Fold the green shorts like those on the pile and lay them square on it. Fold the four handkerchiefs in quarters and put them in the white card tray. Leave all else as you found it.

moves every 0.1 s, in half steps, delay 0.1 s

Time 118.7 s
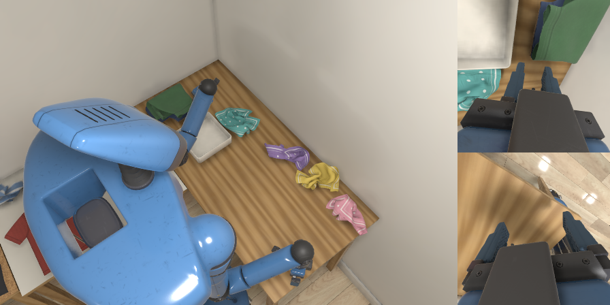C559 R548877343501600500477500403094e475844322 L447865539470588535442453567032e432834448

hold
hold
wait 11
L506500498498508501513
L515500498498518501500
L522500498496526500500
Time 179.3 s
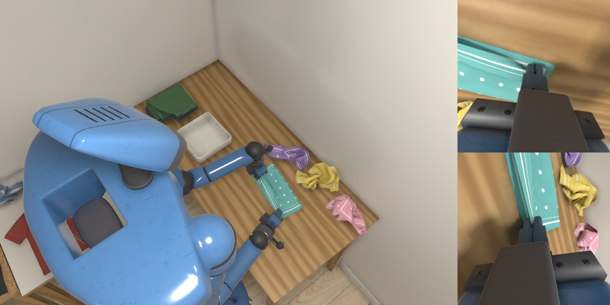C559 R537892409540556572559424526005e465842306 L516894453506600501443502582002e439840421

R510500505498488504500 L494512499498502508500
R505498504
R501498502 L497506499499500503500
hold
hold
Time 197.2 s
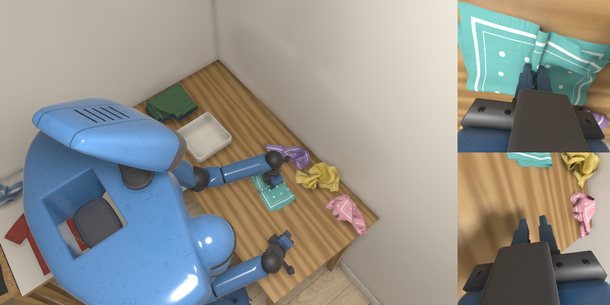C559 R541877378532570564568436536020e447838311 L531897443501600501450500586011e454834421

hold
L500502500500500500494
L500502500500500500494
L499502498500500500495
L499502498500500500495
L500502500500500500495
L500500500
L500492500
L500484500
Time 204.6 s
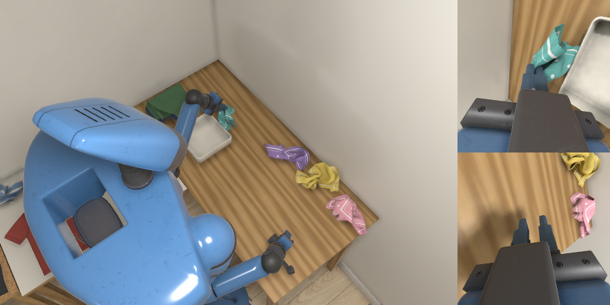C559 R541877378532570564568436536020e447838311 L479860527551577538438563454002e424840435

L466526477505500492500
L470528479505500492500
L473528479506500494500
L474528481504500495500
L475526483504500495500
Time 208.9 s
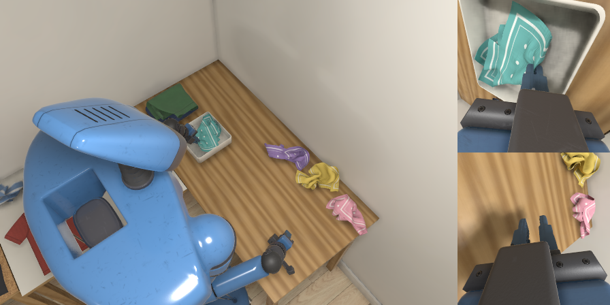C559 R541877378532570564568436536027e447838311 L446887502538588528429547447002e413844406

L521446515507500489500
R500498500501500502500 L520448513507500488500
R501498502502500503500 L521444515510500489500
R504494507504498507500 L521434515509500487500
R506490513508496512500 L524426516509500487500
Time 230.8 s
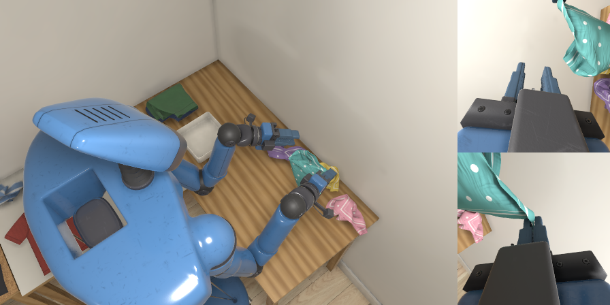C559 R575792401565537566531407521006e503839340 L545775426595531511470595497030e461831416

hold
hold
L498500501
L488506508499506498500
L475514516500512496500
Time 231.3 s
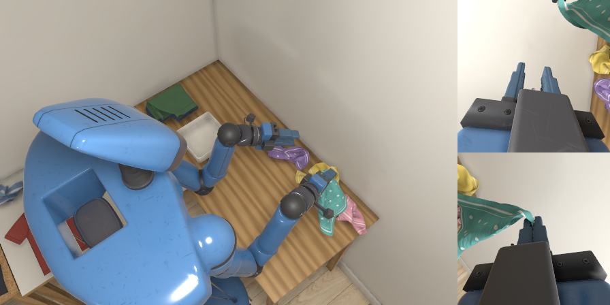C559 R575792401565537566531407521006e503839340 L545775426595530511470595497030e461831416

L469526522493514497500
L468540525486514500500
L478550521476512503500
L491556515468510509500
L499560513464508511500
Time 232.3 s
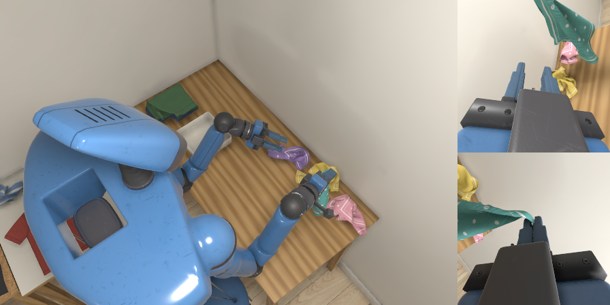C559 R575792401565537566531407521006e504839340 L538802436591536477458580458030e438840423

L498558511466506510500
L499556510464506511500
L504554507464508511500
L509554499465510508500
L513552494467510507500
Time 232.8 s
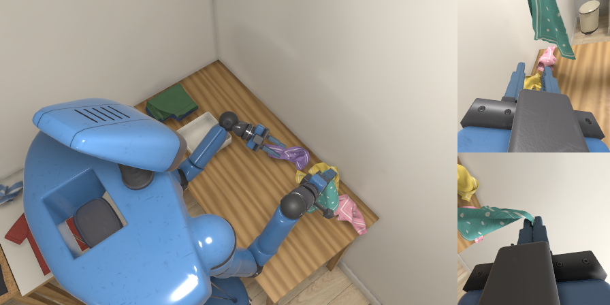C559 R575792401565537566531407521006e504839340 L538818439585533459447558438030e433841423

L513552494465510508500
L513552494465510508500
L513552494467510507500
L513550494464510506500
L514550496464510506500
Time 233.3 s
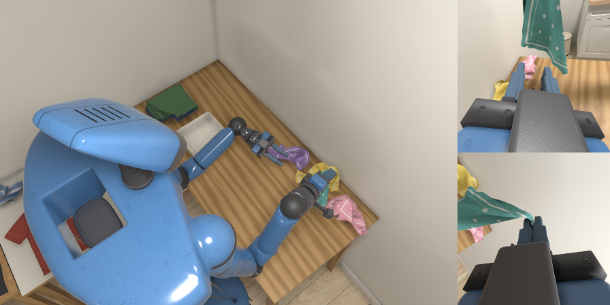C559 R575792401565537566531407521006e504839340 L542833437578521441437530428030e434841425

L514552496467510507500
L512550497467510507500
L510540496471508507500
L508528497480506506500
R499498498 L503516498488504503500
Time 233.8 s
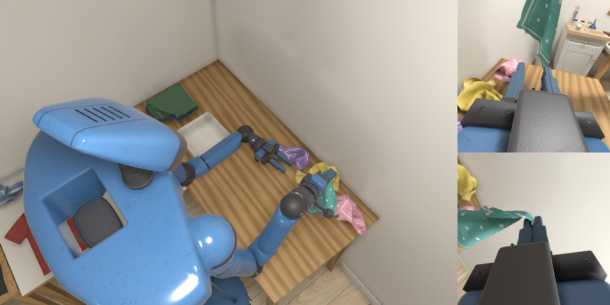C559 R575792401565537566531407521006e504839340 L545846436571505430430504429030e439839429

hold
L500500500
hold
hold
hold
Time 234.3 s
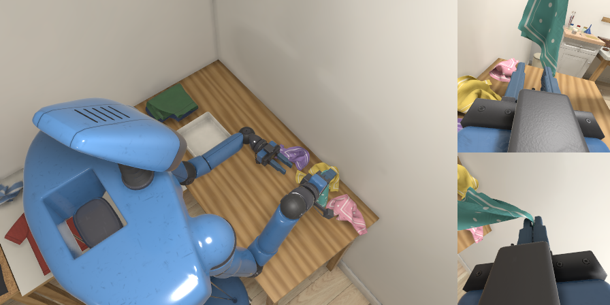C559 R575792401565537566531407521006e504839340 L546847436570503429429500430030e441838430

hold
L499500498
hold
hold
hold
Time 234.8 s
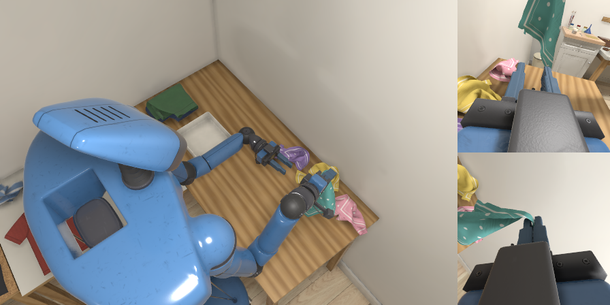C559 R575792401565537566531407521006e504839340 L546847436570503429429500430030e441838430

hold
hold
hold
hold
hold
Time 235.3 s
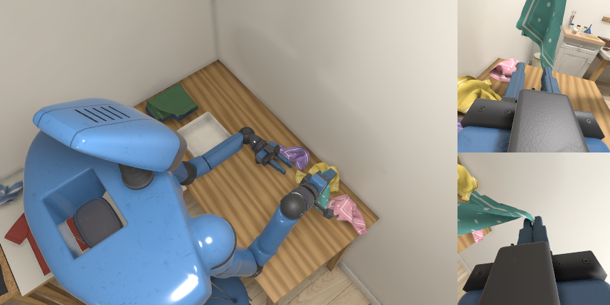C559 R575792401565537566531407521006e504839340 L546847436570503429429500430030e441838430

hold
hold
hold
hold
hold
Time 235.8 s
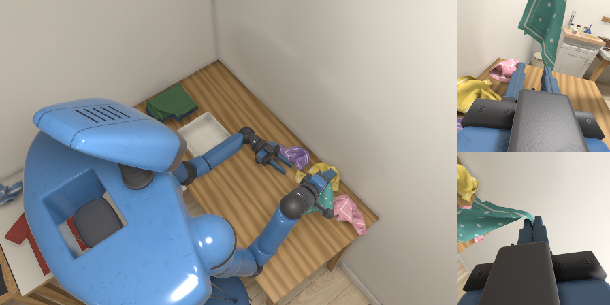C559 R575792401565537566531407521006e504839340 L546847436570503429429500430030e441838430

hold
hold
hold
hold
hold
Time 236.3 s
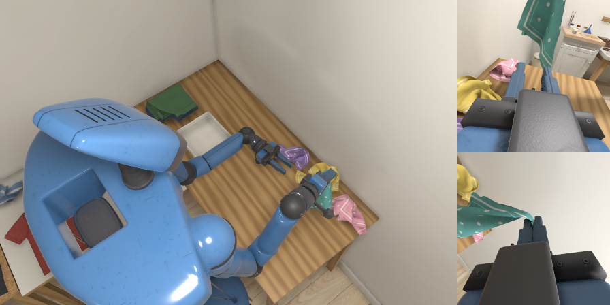C559 R575792401565537566531407521006e504839340 L546847436570503429429500430030e441838430

hold
hold
hold
hold
hold
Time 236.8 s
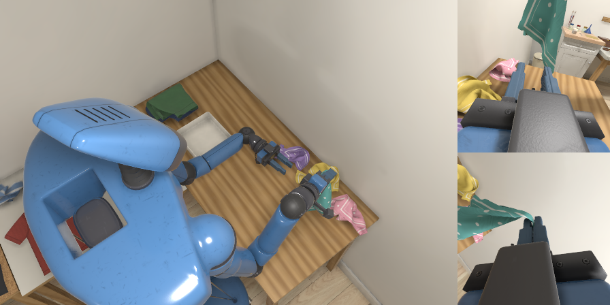C559 R575792401565537566531407521006e504839340 L546847436570503429429500430030e441838430

hold
hold
hold
hold
hold
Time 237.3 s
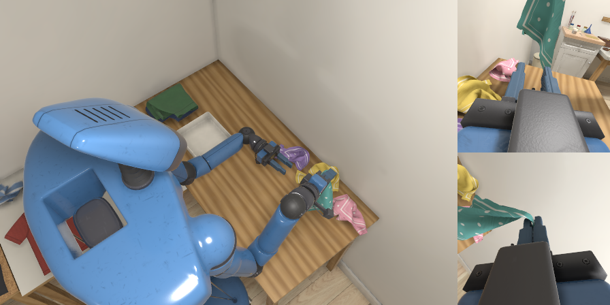C559 R575792401565537566531407521006e504839340 L546847436570503429429500430030e441838430

hold
hold
hold
hold
hold
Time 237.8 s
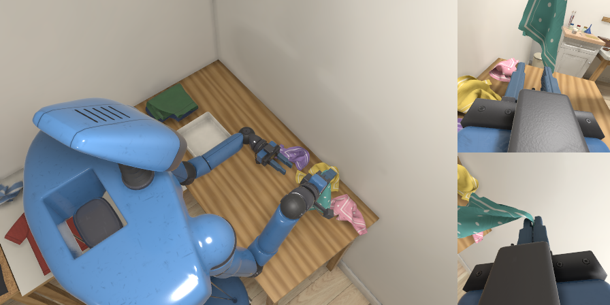C559 R575792401565537566531407521006e504839340 L546847436570503429429500430030e441838430

hold
hold
hold
hold
hold
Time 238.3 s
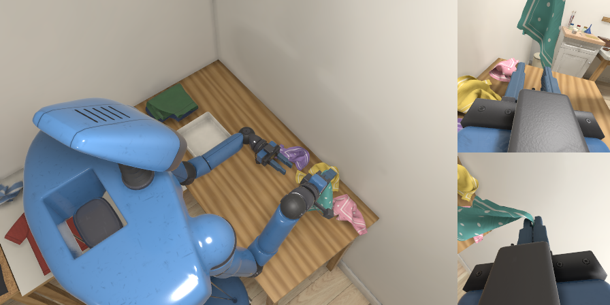C559 R575792401565537566531407521006e504839340 L546847436570503429429500430030e441838430

hold
hold
hold
hold
hold
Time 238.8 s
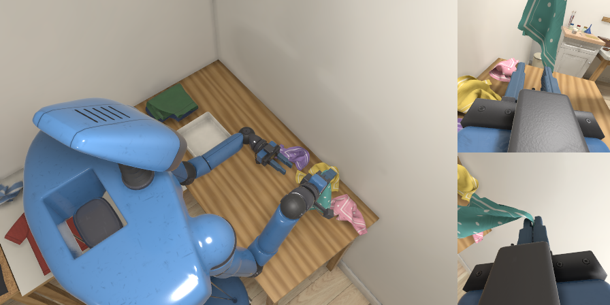C559 R575792401565537566531407521006e504839340 L546847436570503429429500430030e441838430

hold
hold
hold
hold
hold
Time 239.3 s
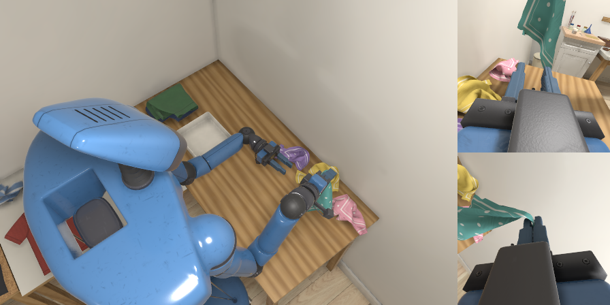C559 R575792401565537566531407521006e504839340 L546847436570503429429500430030e441838430

hold
hold
hold
hold
R497500499500494500500 L499498498500502500500
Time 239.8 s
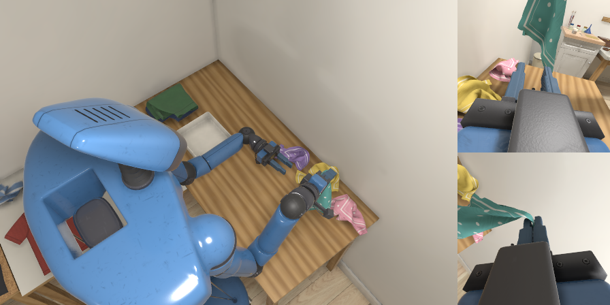C559 R575792401565537566531407521006e504839340 L546847436570503429429500430030e441838430

R493500497502488499500 L496496498499504498500
R491500494502484499500 L492494495498504497500
R490498492502480499500 L491492494496506498500
R489498493502476499500 L490490492496508498500
R489500493502476499500 L490492492496506498500
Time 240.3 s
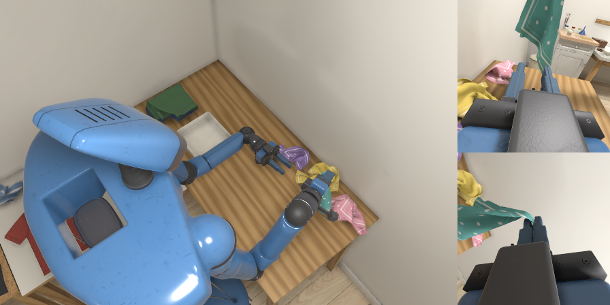C559 R573792400555536575527407524006e504839337 L544846435567501426426500433030e441838430

R488500493502476499500 L491492494496506498500
R489498493502476499500 L491492494496508498500
R489498493502476499500 L491492494498508497500
R489500493502476499500 L490492492498506497500
R487500491502478499500 L491490494496506498500
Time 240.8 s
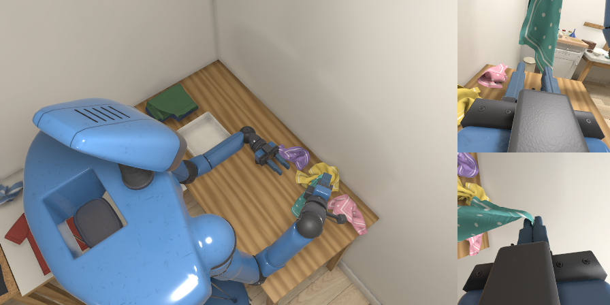C559 R570792398537534587520406528006e507839334 L542844433562497422422500438030e442838431

R487500491502478499500 L489490493496508498500
R487500491502476499500 L490492495496508498500
R487498491502476499500 L491492494496506498500
R487498491502476499500 L491492494495506496500
R487500491502476499500 L491492494495506496500
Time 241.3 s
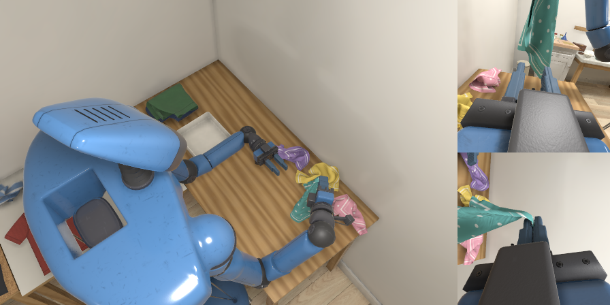C559 R566792396517532593512406530006e511838331 L539842431557492418418500443030e442837431

R487500491502476499500 L491492494498506497500
R486498490502478499500 L490490492498508497500
R486500490500478500500 L490490492496508498500
R489500490500478500500 L490492495496506498500
R490500492502482499500 L492494495496504498500
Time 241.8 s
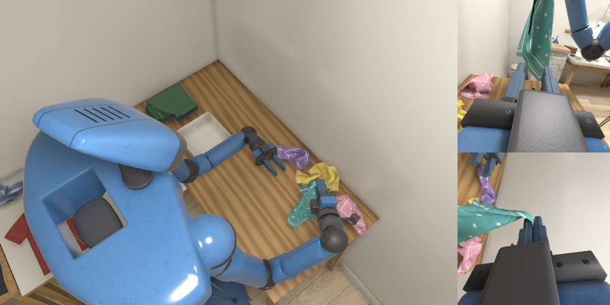C559 R563792393496531595505405531006e515836329 L537839429551488415414500448030e443837432

R491500494502486499500 L495496496497504499500
L496498498
hold
hold
hold
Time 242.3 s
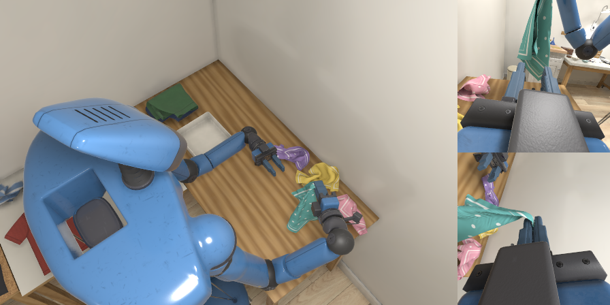C559 R561792392488530595502405531006e518835329 L536839429549486414413500450030e443837432

hold
hold
hold
hold
hold
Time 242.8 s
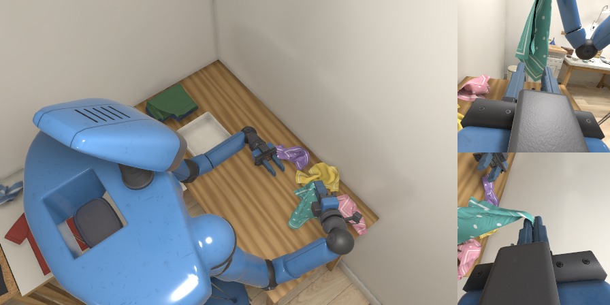C559 R561792392488530595502405531006e518835329 L536839429549486414413500450030e443837432

hold
hold
hold
hold
hold
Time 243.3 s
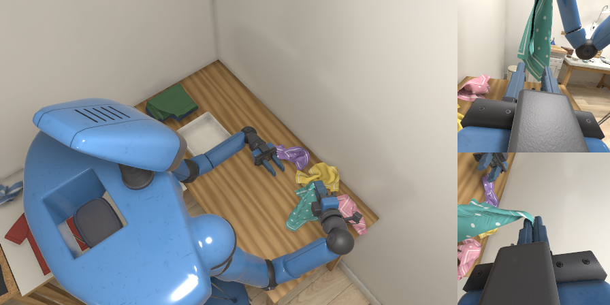C559 R561792392488530595502405531006e518835329 L536839429549486414413500450030e443837432

hold
hold
hold
hold
hold
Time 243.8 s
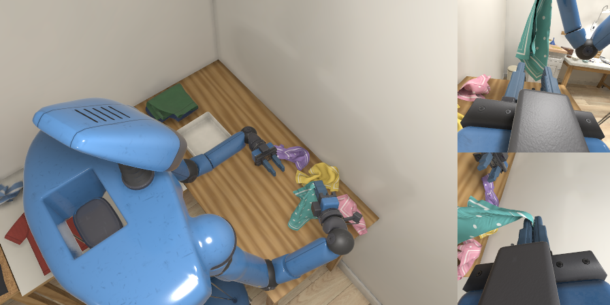C559 R561792392488530595502405531006e518835329 L536839429549486414413500450030e443837432

hold
hold
hold
hold
hold
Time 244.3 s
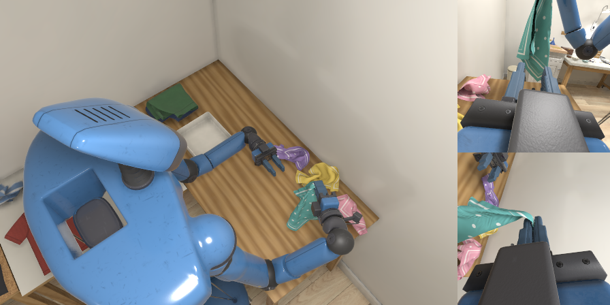C559 R561792392488530595502405531006e518835329 L536839429549486414413500450030e443837432

hold
hold
L507500489499500498496
L516502476
L521506463499498498500
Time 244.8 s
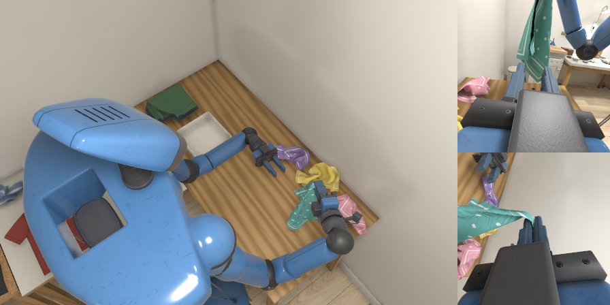C559 R561792392488530595502405531006e518835329 L537839427549486414413501450030e443837431

L528508454499496498500
L530508450497496499500
L530508450
L528504454499498498500
L525500461499498498500
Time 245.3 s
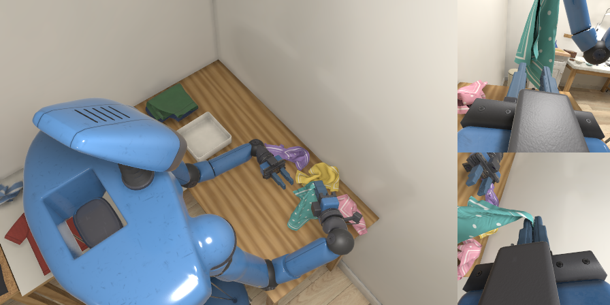C559 R561792392488530595502405531006e518835329 L545841414551484415414501448026e445837427

L521498465
L518494469
L520492471
L517494470
L514496477
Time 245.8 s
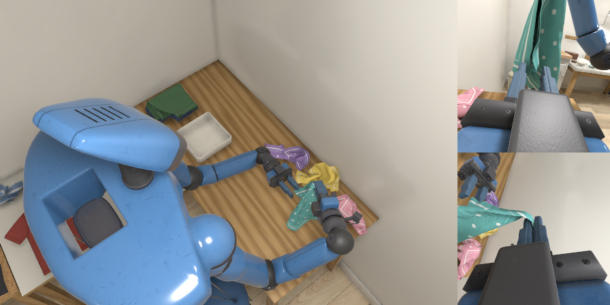C559 R561792392488530595502405531006e518835329 L551840405551483416415501448026e447837424

L510496482
hold
hold
hold
L500500500
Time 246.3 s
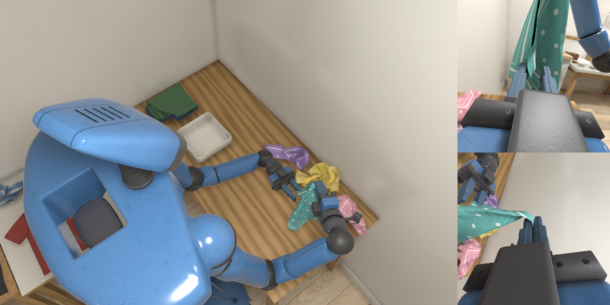C559 R561792392488530595502405531006e518835329 L552839402552483416415501448026e448837423

hold
hold
hold
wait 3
L500492500
L503486501
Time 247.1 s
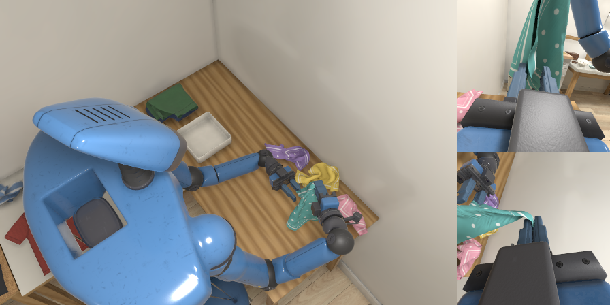C559 R561792392488530595502405531006e518835329 L552840402552483416415501448026e448837423

L503490501
L500496500
hold
hold
L500498500500500500474
hold
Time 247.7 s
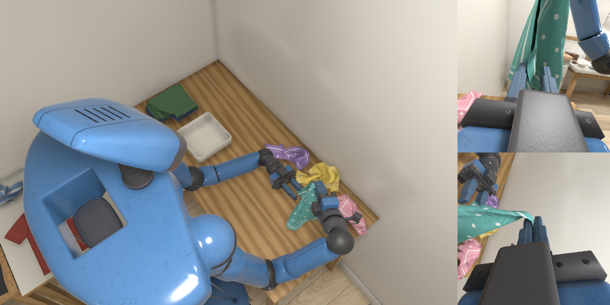C559 R561792392488530595502405531006e518835329 L553838402552483416415501448026e448837423

hold
hold
hold
hold
hold
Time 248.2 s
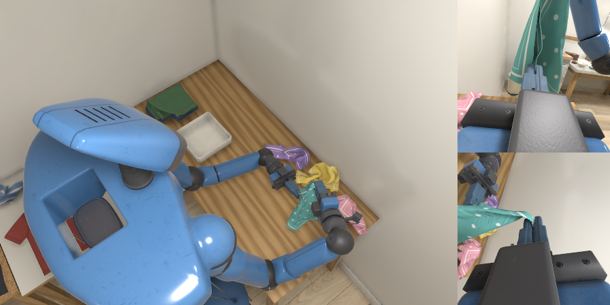C559 R561792392488530595502405531006e518835329 L553837402552483416415501448002e449837423

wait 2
R501504494498502501500 L496498500507496500500
R502510489497506502500 L492494503514494500500
R501514483495510503500 L490488506520492502500
R503518479494514506500 L488484508527488502500
R504520476494516506500 L485484507531486500500
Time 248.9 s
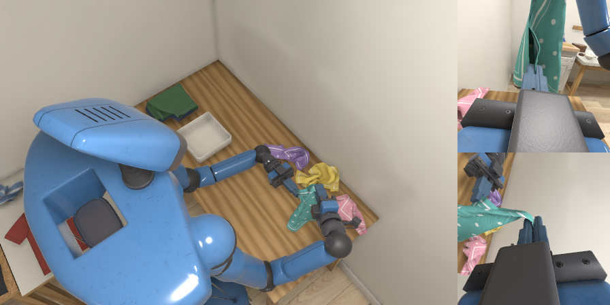C559 R562794389493533594506406533006e516836328 L551836403556494417418507444002e445838422

R504522476494516506500 L484486508529488501500
R505522478494514506500 L485486510529488501500
R507522477492514505500 L488484510530488502500
R506522475492516505500 L488484510530488502500
R504522476494516506500 L488484510532488501500
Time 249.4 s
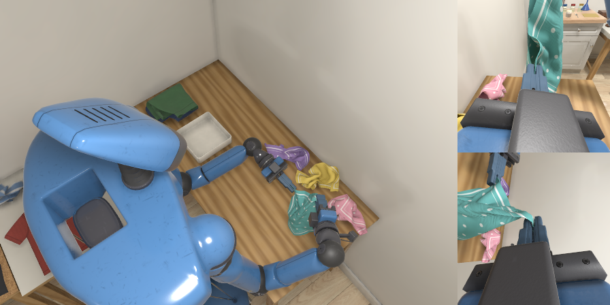C559 R564801383505539592517409537006e510839325 L547832405566518427425523438002e437841419

R504522476494516506500 L485484510531488500500
R504522476494514506500 L485486510529486501500
R503524472493514507500 L488488503530486502500
R505524466493516507500 L490490492530488502500
R508526460494516506500 L492494479530488502500
